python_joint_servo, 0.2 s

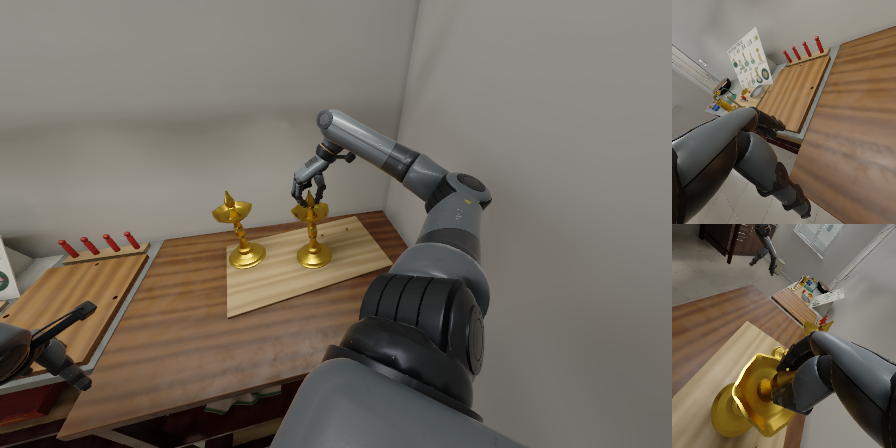R joints -30 84 43 90 116 -83 -52, 408 -582 251, -1 0 -100, 74 68 -1, 22, tips 16 28 123, 25 67 125, 6 66 125, -13 40 60. L joints 83 40 -75 87 -124 71 -110, 605 -19 159, 0 0 -100, -100 0 0, 96, tips 17 13 122, 29 -106 123, 6 -107 125, -18 -107 121. Torso joints 711. Base. Head -65 38. Camera 87 -79 619, 33 -72 -61, -91 -42 0
right.servo_j([-0.518, 1.468, 0.755, 1.567, 2.029, -1.451, -0.915])
right.gripper.move(0.022)
right.move_thumb(0.016, 0.028, 0.123)
right.move_index(0.025, 0.067, 0.125)
right.move_middle(0.006, 0.066, 0.125)
right.move_ring(-0.013, 0.040, 0.060)
left.servo_j([1.442, 0.704, -1.310, 1.522, -2.166, 1.241, -1.921])
left.gripper.move(0.096)
left.move_thumb(0.017, 0.013, 0.122)
left.move_index(0.029, -0.106, 0.123)
left.move_middle(0.006, -0.107, 0.125)
left.move_ring(-0.018, -0.107, 0.121)
torso.move(0.711)
base.move(0.000, 0.000, 0.000)
head.move(-1.135, 0.659)

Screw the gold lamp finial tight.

right.servo_j([-0.718, 1.350, 0.915, 1.827, 1.757, -1.224, -0.380])
right.gripper.move(0.007)
right.move_thumb(0.018, 0.042, 0.119)
right.move_index(0.024, 0.059, 0.122)
right.move_middle(0.006, 0.059, 0.122)
right.move_ring(-0.013, 0.041, 0.058)
left.servo_j([1.441, 0.702, -1.311, 1.521, -2.169, 1.239, -1.918])
torso.move(0.712)
